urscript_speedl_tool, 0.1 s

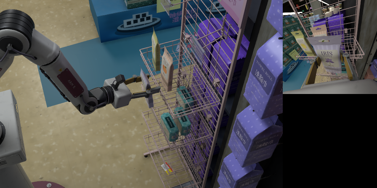R 7 1013 889, 79 30 53, 54 3 -84, 61. Camera 1343, -2 77 64, 100 3 0

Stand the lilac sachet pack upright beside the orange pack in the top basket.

speedl(in_tool([0.136, 0.108, 0.002, 0.01, -0.13, -0.06]), a=5)
rq_move(147)
